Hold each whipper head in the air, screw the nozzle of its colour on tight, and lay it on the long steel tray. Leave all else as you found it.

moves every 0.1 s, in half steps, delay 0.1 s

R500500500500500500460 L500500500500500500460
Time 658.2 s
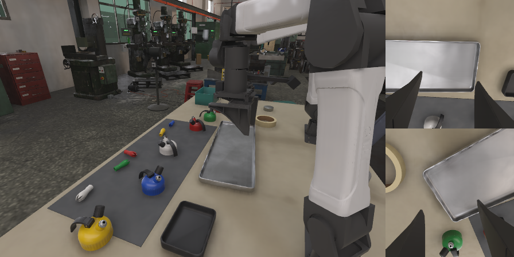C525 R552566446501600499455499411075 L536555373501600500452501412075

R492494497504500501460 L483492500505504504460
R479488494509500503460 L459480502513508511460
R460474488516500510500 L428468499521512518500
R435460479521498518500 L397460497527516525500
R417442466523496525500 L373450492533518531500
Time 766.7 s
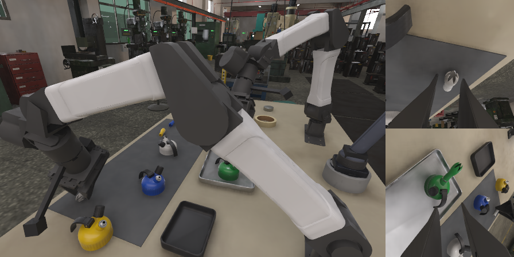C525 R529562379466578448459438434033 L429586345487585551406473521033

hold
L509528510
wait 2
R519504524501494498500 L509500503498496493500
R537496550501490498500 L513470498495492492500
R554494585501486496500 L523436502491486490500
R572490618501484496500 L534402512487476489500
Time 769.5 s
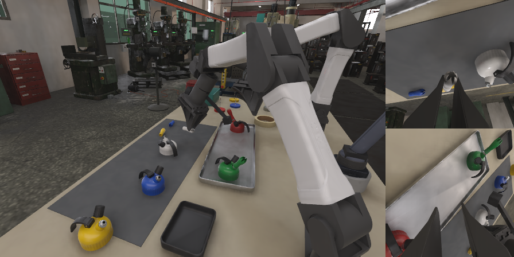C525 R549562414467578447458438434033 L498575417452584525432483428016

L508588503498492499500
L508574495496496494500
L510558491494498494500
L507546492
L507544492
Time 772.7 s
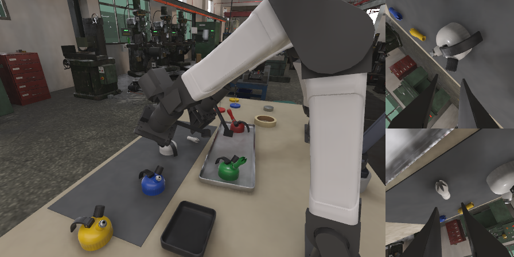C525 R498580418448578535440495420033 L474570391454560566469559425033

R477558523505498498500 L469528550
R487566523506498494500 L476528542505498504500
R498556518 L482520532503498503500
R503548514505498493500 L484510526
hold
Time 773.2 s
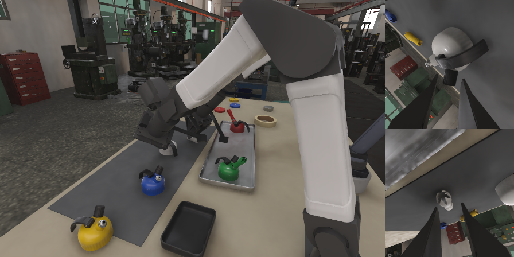C525 R495587420448578536440498420033 L472576396454560566469559425033

R507534509
hold
L488496515
R505530508502500494467 L488498515504498501467
hold
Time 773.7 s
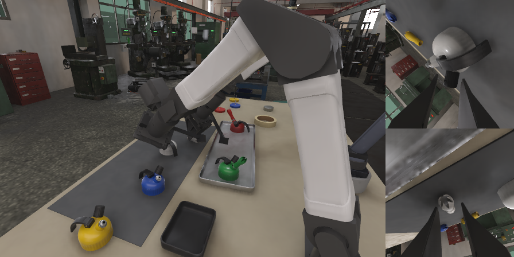C525 R495588420449578536441498420033 L472576397454559566468559426033

hold
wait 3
R505486504501500498500 L493468512503500503500
R503448499499498502500 L496440511504502506500
R506420496491490501500 L502416518503514516500
R510394497483480500500 L507394528502528530500
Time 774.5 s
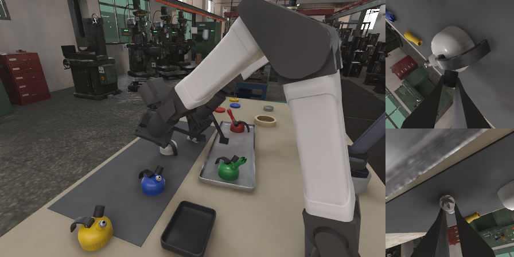C525 R496588421449578536441499420014 L471576397454560566469559425018

R519372505471468502500 L511364551504544554500
R527356520461458507500 L517338572508560579500
R529340536455450518500 L525328590508570594500
R538336548454444528500 L532330599508576607500
R556340546459438532500 L534330600509574612500
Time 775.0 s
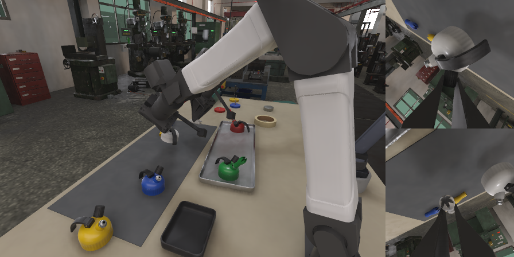C525 R498569425442580516452484414014 L474563403456551574440545434018

R563342538465434538500 L536330596511572617500
R571340528471434545500 L538324588512568619500
R575342523478436549500 L542316583518564621500
R571356521484442550500 L548304579522560623500
R559378519491452543500 L555294577525556626500
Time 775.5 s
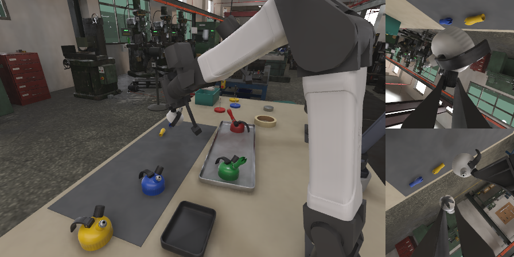C525 R509542436426566486482461410014 L482549417467531589407503464018

R529416515495464530500 L563286574529552627500
R497452509496476516500 L571280568532548629500
R477480500496488505500 L580274561537544628500
R466488494496496501500 L588272551540540625500
R473496492496500499500 L591278537541534615500
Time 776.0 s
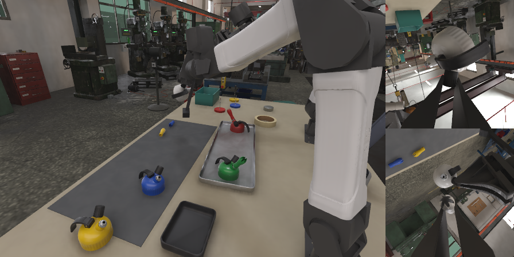C525 R512528440420553473502457410014 L493529429483511598414451490018

R484500492497502497500 L589290526542528602500
L574318512540520578500
L554348503535514555500
R492496497
L520398492
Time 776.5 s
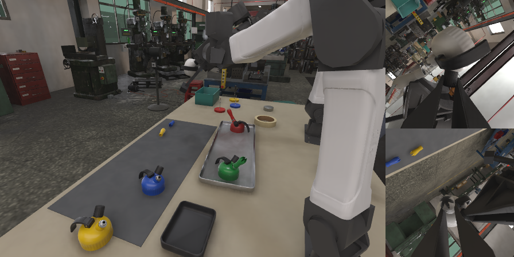C525 R510529439420553473502456410014 L505511435497495600439421494018

hold
hold
R494496504498506499500 L517440495514508507500
R497494508496510499500 L519464500510510502500
R497492509496512499500 L518470502509512499500
R497494509 L518470502
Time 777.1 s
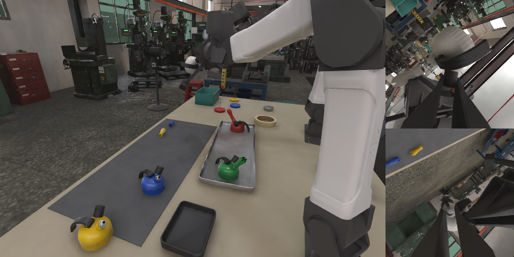C525 R510529439420553473501456410014 L506510435498494600441420494018

L515468501
hold
L510466502
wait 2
R484488496473498509500 L504468499508504503500
R474480490446492519500 L500470500509500505500
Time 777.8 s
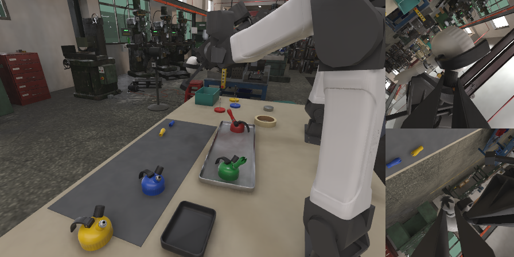C525 R510529440420554474498455411014 L507511435500495600440420496018

R472472488418486526500
R475468493402482530500
R481466495400482530500
R487466500406482530500
R491470501418484526500
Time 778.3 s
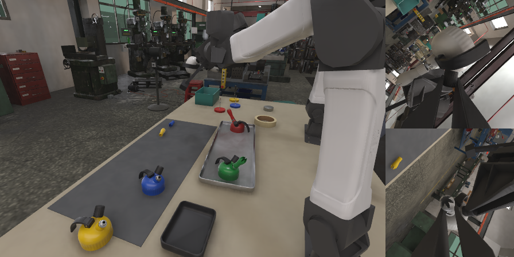C525 R509528440417535456504426433014 L506511435499495600440420495018

R494478504431488522500
R499490504446490514500
R501500503461494509500
R514494497476494506500
R526486492490494505500
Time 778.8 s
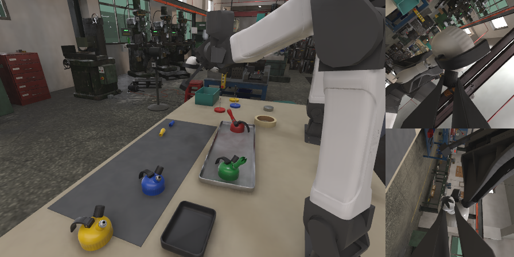C525 R507529441417508445513407466014 L506511435499495600440420495018

R524484492496494505500
hold
hold
hold
R513484498
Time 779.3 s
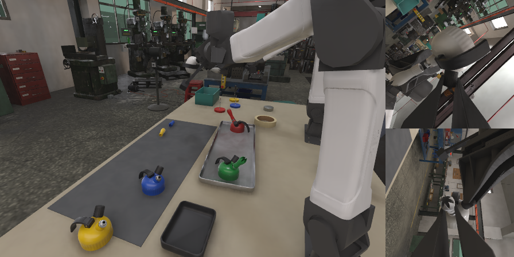C525 R509529440418505442515406471014 L506511435499494600440420495018

hold
R511486498501500503500
R503490497510502502500 L503468499
R497494497520502499500 L501468498509500505500
R497502497532504494500
R499506502543504492500 L501468498
R506504500553504489500
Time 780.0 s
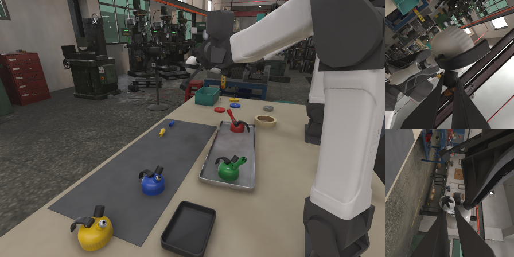C525 R509530440419509443513406467014 L506511435499494600440420495018

R519506500560502486500
R526508503569504485500
R531510507576506483500
R533508510583508481500
R533504514587508483500
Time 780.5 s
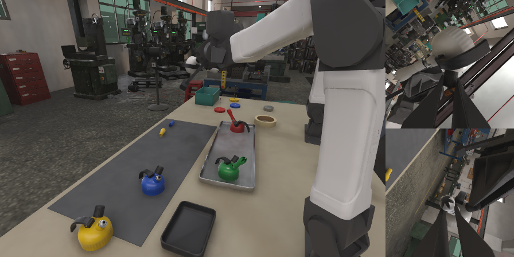C525 R509530440418529450508419441014 L506511435499494600440420495018

R529494515584508486500
R527486514576508491500
R521480507556506497500
R512474502538504501500
R508474501522502504500
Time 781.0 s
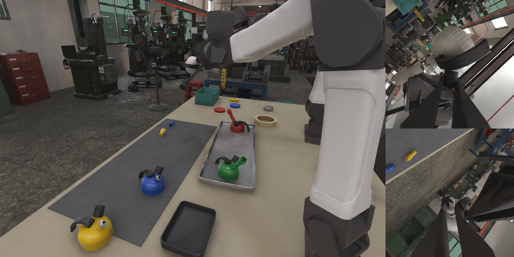C525 R511529440420550468502448414014 L506511435499494600440420495018

hold
hold
hold
R505488498496504499500 L506468500508504501500
R506498494490506492500 L513470500508508496500
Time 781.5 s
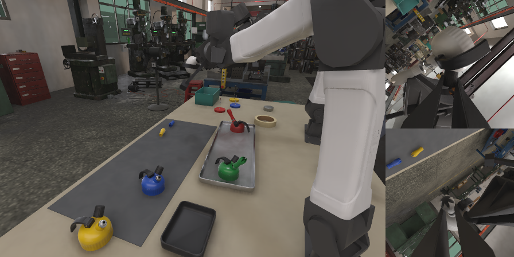C525 R512529440420553473501455411014 L506511435499494600440420495018

R509500493486508491500 L515470501
R509500493486508491500 L515472501508508496500
R506500494
L509470499
hold
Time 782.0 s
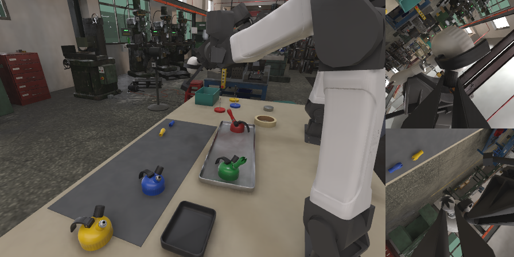C525 R512529439421554472497451413014 L507511435501495600438422496018

L507468498508504501500
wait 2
R501496496496502499500 L507468498509504499500
R499492497496504501500 L509470499508506496500
R498492499494504500500 L511470500
L511470500508508496500
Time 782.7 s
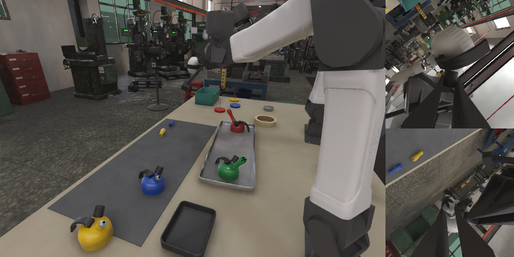C525 R512529439421554472496450413014 L508511435502495600437422497018

R498492499496504501500 L510468502
hold
R499494497
hold
L508468501
hold
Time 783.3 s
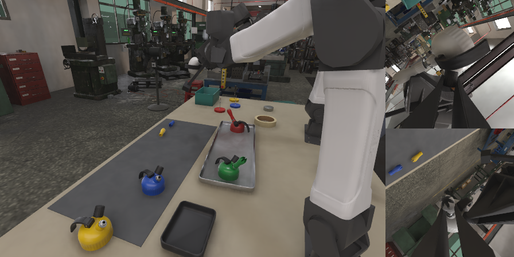C525 R512529439421554472495449414014 L508511435503495600435424498018

R496492499495502502500 L508468501508504501500
R485486495471498509500 L502468501508502503500
R476480489445492516500 L498468499509500505500
R474472490417486523500 L496468499
R475470497401484526500
R480470501399482527500
